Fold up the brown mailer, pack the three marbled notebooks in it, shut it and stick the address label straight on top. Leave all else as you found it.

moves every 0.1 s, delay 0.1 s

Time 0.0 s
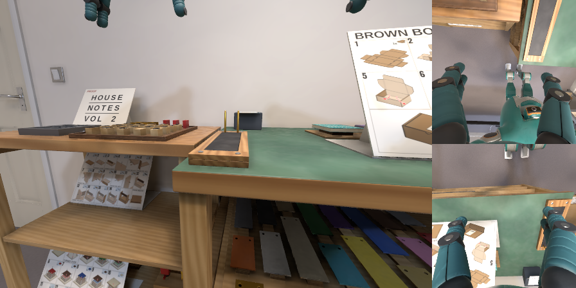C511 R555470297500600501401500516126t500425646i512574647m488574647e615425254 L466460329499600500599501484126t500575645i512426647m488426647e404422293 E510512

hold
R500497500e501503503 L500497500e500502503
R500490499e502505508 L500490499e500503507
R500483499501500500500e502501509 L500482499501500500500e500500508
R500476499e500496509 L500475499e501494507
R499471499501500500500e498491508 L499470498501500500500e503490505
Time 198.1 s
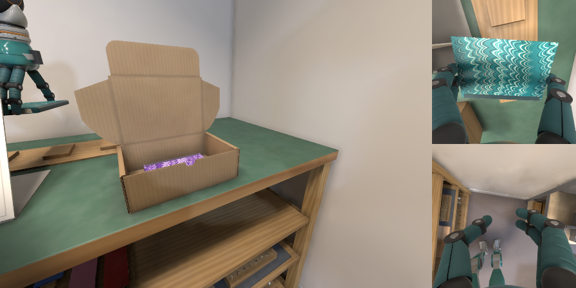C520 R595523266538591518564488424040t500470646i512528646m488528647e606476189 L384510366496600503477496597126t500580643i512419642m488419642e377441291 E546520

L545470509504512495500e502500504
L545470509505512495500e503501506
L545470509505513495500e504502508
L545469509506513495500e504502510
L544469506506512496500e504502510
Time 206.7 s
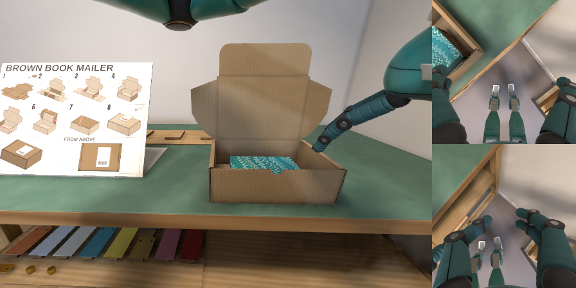C520 R595523266538591518564488424040t500470646i512528646m488528647e608476193 L557524296522595522570500428126t500595632i512406634m488406634e481469328 E546520

B515479584
B515479583
B514480581
B513481578
B513482575
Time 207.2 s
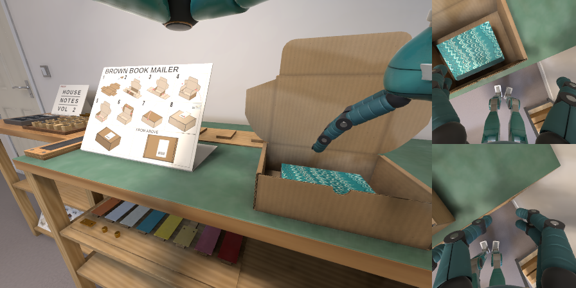C520 R595523266538591518564488424040t500470646i512528646m488528647e606476189 L557524296522595522570500428126t500595632i512406634m488406634e484469328 E546520

B512482572
B511483567
B510484562
B509486556
B508487550
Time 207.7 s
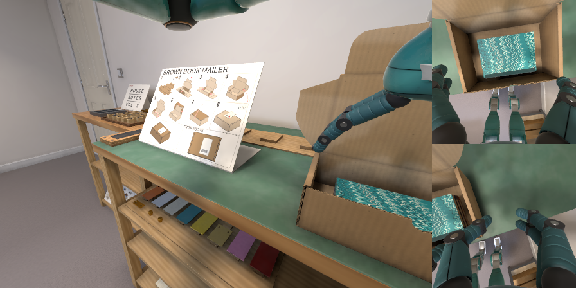C520 R595523266538591518564488424040t500470646i512528646m488528647e607476191 L557524296522595522570500428126t500595632i512406634m488406634e482469328 E546520

B507489543
B506491535
B505493528
B503495521
B502497513
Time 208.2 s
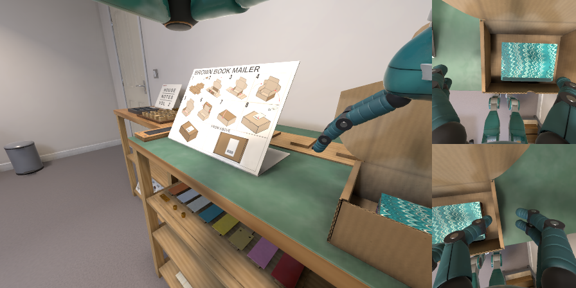C520 R595523266538591518564488424040t500470646i512528646m488528647e606476189 L557524296522595522570500428126t500595632i512406634m488406634e484469328 E546520

hold
hold
hold
E493501
E472502
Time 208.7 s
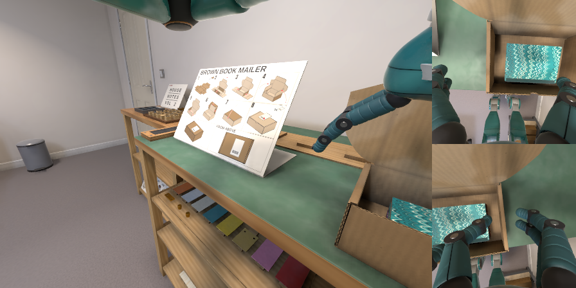C520 R594523267538591518564488424040t500470646i512528646m488528647e606476190 L556524296522595522570500429126t500595632i512406634m488406634e484469328 E546520

E441504
E407506
E379508
E360510
E353510
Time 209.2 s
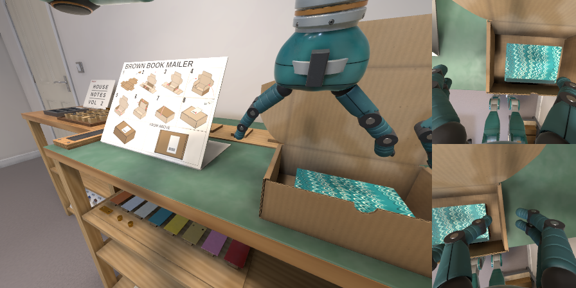C522 R565522307526591534592488463040t500470646i512528646m488528647e612475244 L518523315509595529595500469126t500595632i512406634m488406634e438468310 E518522

E359510
E377509
E406507
E442504
hold
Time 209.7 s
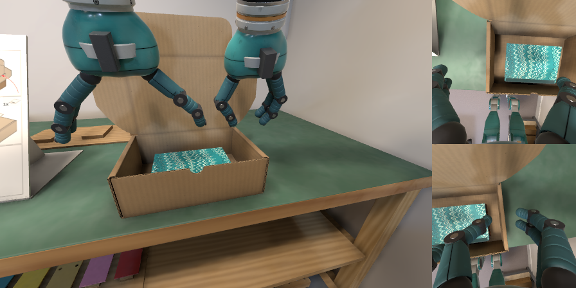C524 R506521331501591542596488525040t500470646i512528646m488528647e580474308 L462522309490595529595500532126t500595632i512406634m488406634e402467258 E482525

hold
hold
hold
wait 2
R508494503497498507500t500499500i500501500m500502500 Lt500498502i500502501m500502501
R517487505493496514500 Lt500496502
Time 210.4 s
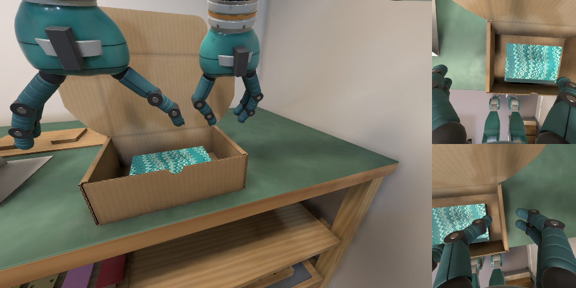C524 R504521331496591541596492528041t500470646i512528646m488528647e582474309 L460522309489595529594500534126t500595632i512406634m488406634e401467256 E480525

R522484507492495516500 Lt500498502
R521485506492495516500i500501500 Lt500495503i500503502m500504502
R520485506492495517500 Lt500502499i500499499m500500499
R520485507492495517500 L502501501t500502499i500501500m500500499
R520485507492495516500 L515503505i500500499
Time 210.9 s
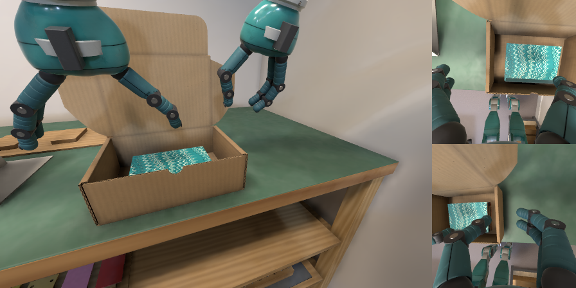C524 R514513334468591527591522535043t500470646i512529646m488530647e606471298 L460522309489595529594500534126t500592634i512408635m488409635e401467256 E480525

R518486507493496515500 L526505509m500499500
R511491505496498510500 L520504507
R504497502498499504500
Li500499500
hold
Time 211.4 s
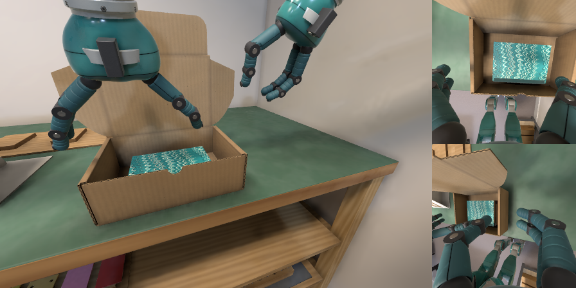C524 R519508336451585518584541537043t500470646i512529646m488530647e614470292 L468524311489595529594501534126t500594633i512409635m488408635e407468260 E480525

hold
hold
R500499500
hold
hold
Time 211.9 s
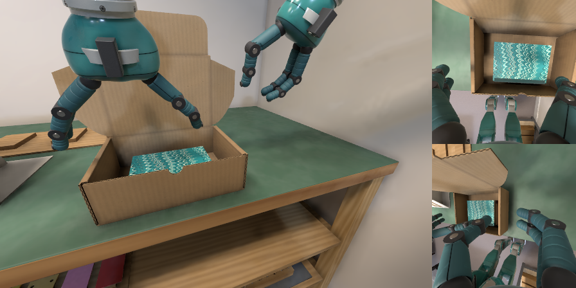C524 R519508336451585518584541537043t500470646i512529646m488530647e614470292 L468524311489595529594500534126t500594633i512408635m488408635e407468260 E480525

hold
hold
Re499510501
Re496521502
Re494527503
Re493528503
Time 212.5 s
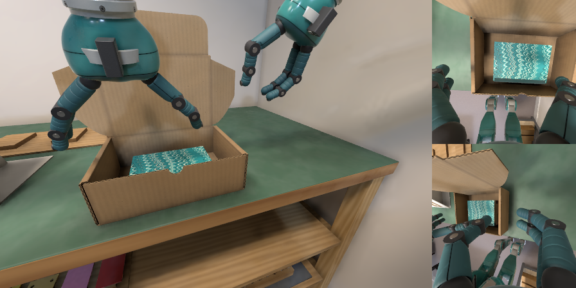C524 R519508336451585518584541537043t500470646i512529646m488530647e612477292 L468524311489595529594500534126t500594633i512408635m488408635e407468260 E480525

R500501500e490531503
Re488530503
Re486530502
Re488524502
hold
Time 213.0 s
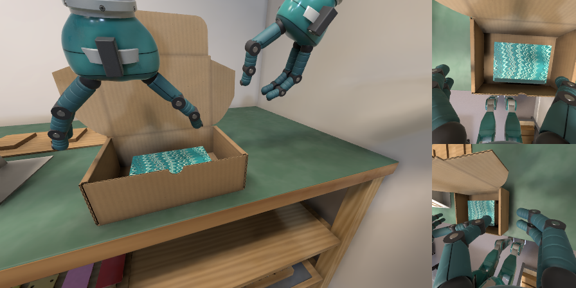C524 R519508336451585517584541536043t500470646i512529646m488530647e606492294 L468524311489595529594500534126t500594633i512408635m488408635e407468260 E480525

hold
hold
R504495503496500506500 L515503505
R507490507491499512500 L528508510
R507489509488500514500 L528515511500501500500
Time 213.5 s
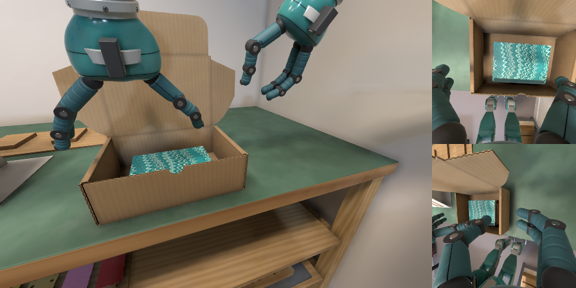C524 R521506337446583514581547535043t500470646i512529646m488530647e608494293 L472525313489595529594500534126t500594633i512408635m488408635e413469264 E480525

R504489509486501513500 L518520509
R500490508485502512500 L509524503502501500500
R497490508486503511500 L505524497504502501500
R496492508486504510500 L506520487507504502500
R495492508485504510500 L508513480510505503500
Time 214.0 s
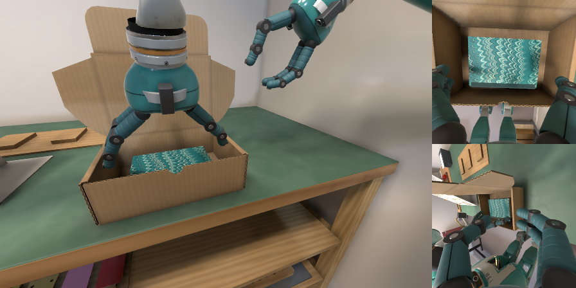C524 R521500341428570496568571517043t500470646i512529646m488530647e604496294 L480536314489594533595500531126t500594633i512408635m488408635e417476265 E480525

R494493508484504510500 L505505485507504502500
R493494508484504509500 L502501494
R493494508484504509500 L500500499500500500500
R493494508485504509500 L500501500
R493493508485505509500
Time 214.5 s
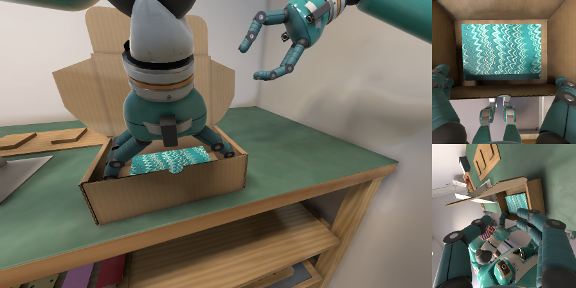C524 R517496346416551483553584487043t500470646i512529646m488530647e598499296 L481538309488591541596500527126t500594633i512408635m488408635e417477265 E480525

R493493508484505509500
R493494507484504509500
R493494507485504509500
R492494507485504509500e487510501
R490494507485504509500
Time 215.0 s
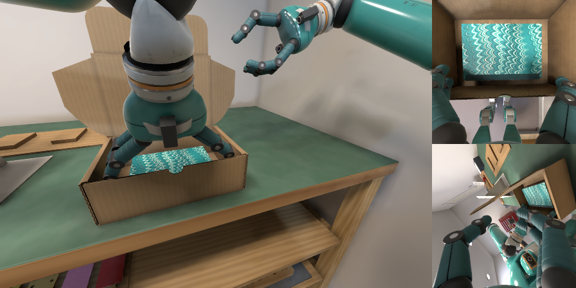C524 R513492349408532478538584461043t500470646i512529646m488530647e592503298 L481538310488591541596500527126t500594633i512408635m488408635e417477265 E480525

R487494506484505510500
R484493504485505510500
R477495500488504508500
R469496496492503507500
R465499491498501505500
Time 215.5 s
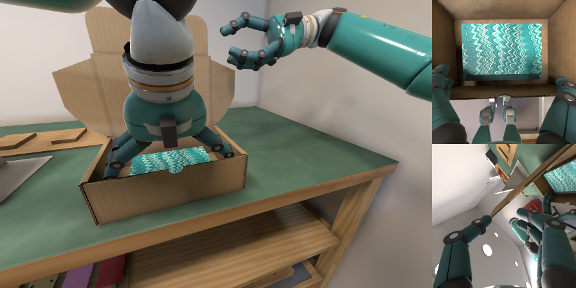C524 R504489351403511480521576438043t500470646i512529646m488530647e585509297 L481538310488591541596500527126t500594633i512408635m488408635e417477265 E480525

R467501489504500502500
R477501489511500501500
R489501490516500502500
R495502490519500503500
R496502491520500503500
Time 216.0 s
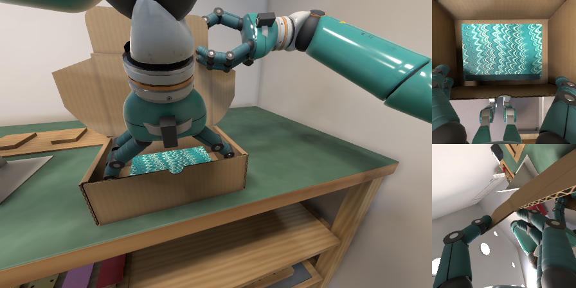C524 R491489345402509482517587455043t500470646i512529646m488530647e582513296 L481538310488591541596500527126t500594633i512408635m488408635e417477265 E480525

R497502492519500503500
R499502493519500503500
R500503494519500503500
R501503495520500503500
R502504495520500502500
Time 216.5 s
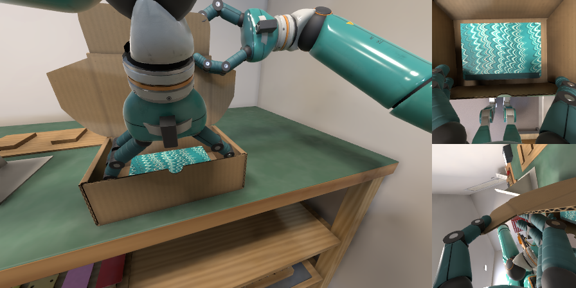C524 R491490342402510485512599488044t500469646i512530646m488530647e583517293 L481538310488591541596500527126t500593633i512408635m488408635e417477265 E480525

R502505496520500502500
R502506496520500502500t500501499 Lt500499500
R503508496520501503500e499512491
R503510496520501503500
R503512496520500502500i500503501
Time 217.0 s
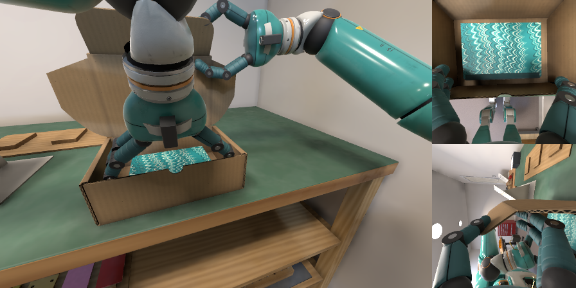C524 R492493339401509489507598519044t500468645i512527646m488530647e584523288 L481538310488591541596500527126t500593634i512408635m488408635e417477265 E480525

R503517497521500502500t500503500 Lt500501500
R502524498518500502500t500505500i500506501
R500530501507500500500t500503500i500502501m500499500
R498532503494500498500t500507499i500496499m500496499
R497527504486500497500t500512497i500490498m500492498
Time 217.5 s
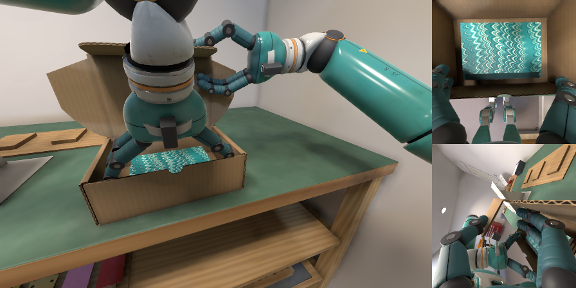C524 R493503338401509491505590543048t500464646i512529647m488529647e584528283 L481538310488591541596500527126t500594633i512408635m488408635e417477265 E480525

R497521504483500497500t500519495i500487496m500488497
R498512503488500498500t500505500i500505501m500503501 Lt500499500
hold
Ri500510502
R500502501
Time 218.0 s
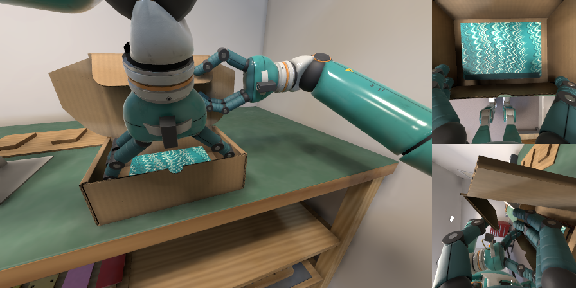C524 R492510339401510489507596526042t500468646i512527647m488527647e583529283 L481538310488591541596500527126t500593633i512408635m488408635e417477265 E480525

hold
R500500500500500499500 L499497499t500498502i500504502m500505503
R502491499507500500500t500504500 L498480495502498500500t500490508i500511508m500512509
R505480499512499501500 L495463491504496501500t500490508i500512508m500512508
R508472501504499500500t500505499 L487458488505497501500t500488508i500511508m500512508
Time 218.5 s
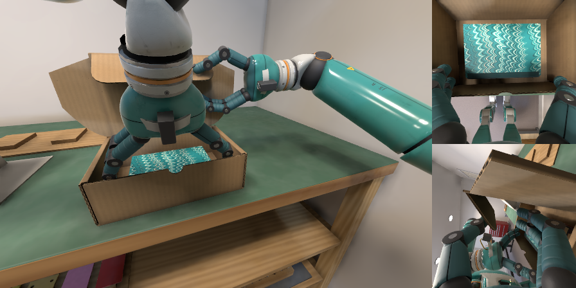C524 R493507339401510490506594533044t500468646i512530647m488529647e584527284 L481532308488590542596500529126t500587638i512414639m488415640e415472264 E480525

R512471503492499498500 L477465487505499502500t500487506i500512506m500513505
R519475505490499494500 L466475487506502502500t500488504i500512504m500512503
R525480506494498490500 L459484487506504501500t500491502i500512502m500510502
R527486504502498488500t500499500e515476512 L455488487506506501500i500512500m500513500
R525492502510497488500t500498500e514479508 L454491487506506502500t500498500i500512500m500512500
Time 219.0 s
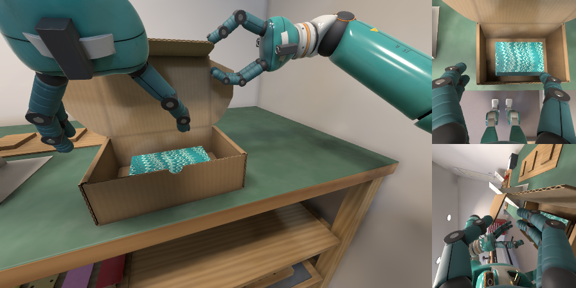C524 R503494341403519487515595527040t500472645i512530647m488529647e591516290 L465517301487584552596499527120t500570646i512433647m488433647e397464252 E480525

R523497501514496489500 L454492487507506502500t500495500i500512500m500511500
R521500502515497489500t500498500 L454492487507507501500t500490500i500512500m500512500
R518503502516497490500 L454492487506507501500t500490500i500512500m500512500
R517504503516498490500 L454492487506507502500t500491499i500512500m500512500
R516506504516499491500 L454492488507506502500t500491499i500512500m500512500e474484433
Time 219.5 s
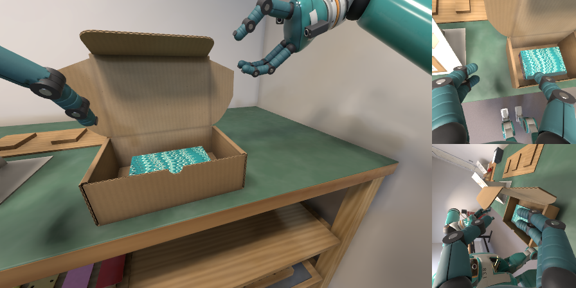C524 R515494342410544491533578554043t500469645i512530647m488529647e599508292 L437512294492576564599499513087t500558646i512453646m488454647e375460223 E480525

R514509505517499491500 L458492492508507501500t500491500i500512500m500512500e482484434
R512511506517500492500 L474494509509509500500t500490500i500512500m500512500
R510511506517500492500 L490497529511510500500t500490500i500510500m500505500
R509513508517501492500 L499500540512510499500t500490500i500505500m500505500
R507512508517501493500 L501500541512511499500t500490500i500504500m500504500
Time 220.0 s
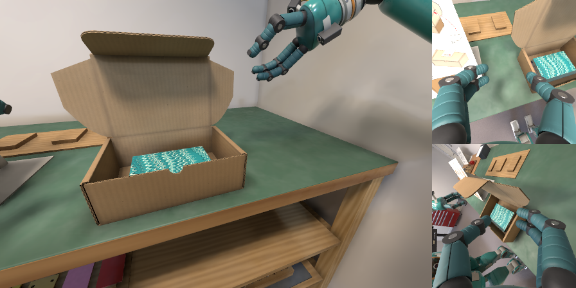C524 R521499345418556506542554573043t500469645i512530647m488529647e605506289 L426509300502565576600499498060t500545645i512468647m488467647e370460206 E480525

R504512507518502494500 L502499540512511499500t500488500i500502500
R501511506518502495500 L504499540511510499500t500498500i500503500
R497512507518503496500 L510499540508507499500t500492498i500508498m500508498
R493512509518503497500 L514500535504503500500t500498500i500501500m500501500e509510530
R489511509518504499500 L511499521502501500500t500491499i500505499m500505499
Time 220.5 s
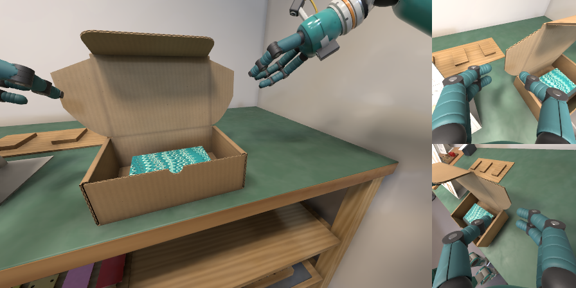C524 R522506350424559529550523584043t500469645i512530647m488529647e608510284 L429509322517551585598500481042t500533645i512474646m488473646e372467217 E480525

R485509509518504499500e493518493 L504499507t500499501i500496501m500497501
R474508509514503499500
R467505509510502500500
R477501506 Lm500498500
R492501502
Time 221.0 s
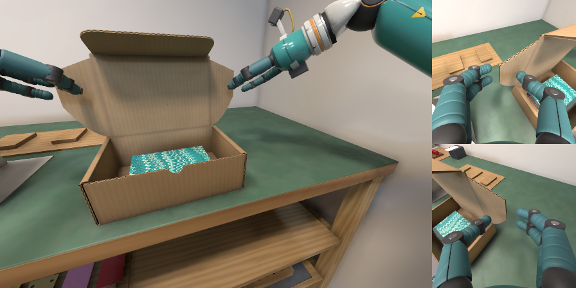C524 R510509355427550546554500584043t500469645i512530647m488529647e601516284 L431509325517550585598500481042t500531646i512471647m488471647e373467219 E480525

hold
R501501500501500500500
hold
R500500500
hold
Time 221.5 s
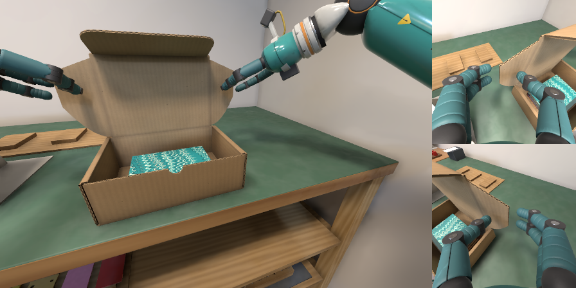C524 R509509356427550547554500584043t500469645i512530647m488529647e601516284 L431509325517550585598500481043t500531646i512471647m488471647e373467219 E480525

hold
R495500500 L504501503
R489501500499499500500 L508501506
R487501499499498500500 L511501508
R487501498 L511500507
R488501495 L512500505
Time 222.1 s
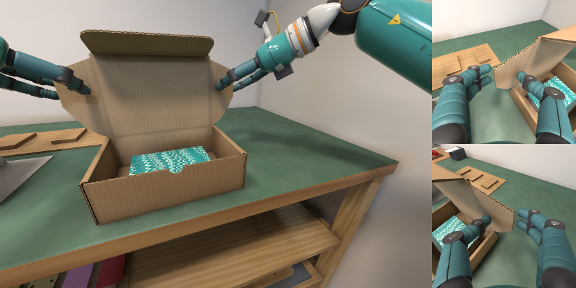C524 R505510355426550546553500585043t500469645i512530647m488529647e598517286 L434509327517550585598500481043t500531646i512471647m488471647e375469223 E480525

R490500493500501500500 L511500503500499500500
R494500492500507500500 L509501500500494500500
R497500492500514499500 L507501497500488500500
R499500492500517500500e488513496 L506501495500485500500
R500499492501518500500 L506500495500485500500e512506520
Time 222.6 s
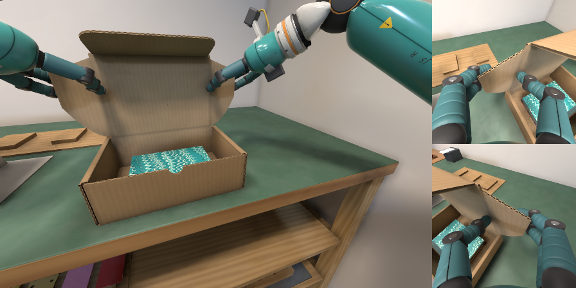C524 R502510352434551555564500577043t500469645i512530647m488530647e594520286 L439509328507550586600500492043t500531646i512471647m488470647e378474230 E480525

R499500492500518500500 L507500496500485500500
R498500492500518500500m500499499 L509499497500485500500
R495499490500518500500 L514499498500485500500m500503500
R490499488500518500500e481495512 L520499499500486500500
R482499483500513500500m500496500e496467528 L525500500500491500500m500506500
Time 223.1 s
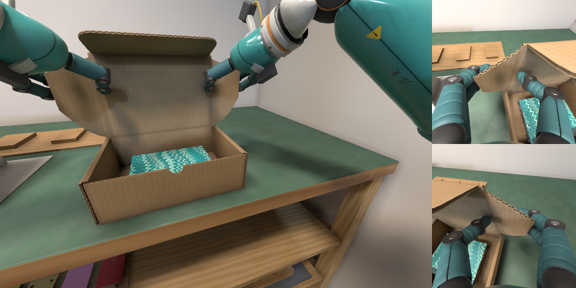C524 R501510348455550574586500552046t500469645i512530647m488534647e584524287 L443509326483550585598500520046t500531646i512470647m488466647e388478244 E480525

R476500481500508500500m500493500e502447538 L528500501m500508499
R475502484500505499500i500498500e494451534 L528501505499499500500i500502500m500508499
R475501487m500492499e485465524 L526500507m500509499
R482501491i500496499m500490498e488481513 L518500505m500509499
R494501497i500492499 L506501502i500506499m500507499
